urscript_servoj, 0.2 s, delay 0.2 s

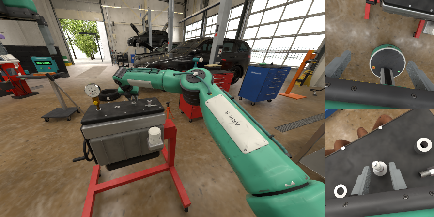R joints 114 3 -116 51 91 -72 68, 841 -53 50, 54 -19 -82, -34 -94 0, 37. L joints 148 16 -136 50 145 -111 21, 614 237 337, 0 0 -100, 0 -100 0, 110. Torso joints 447. Camera 142 -28 336, 84 -28 -47, -32 -95 0
servoj([1.9826, 0.0466, -2.0161, 0.8923, 1.5927, -1.2618, 1.1842]) # right
rq_move(170) # right
servoj([2.5841, 0.2781, -2.3721, 0.8683, 2.5289, -1.9380, 0.3657]) # left
rq_move(0) # left
set_torso([0.447])

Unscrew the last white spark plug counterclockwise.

servoj([1.8940, -0.1680, -2.0506, 0.5055, 1.5862, -1.4954, 1.3928]) # right
rq_move(244) # right
servoj([2.5855, 0.2790, -2.3707, 0.8721, 2.5290, -1.9367, 0.3687]) # left
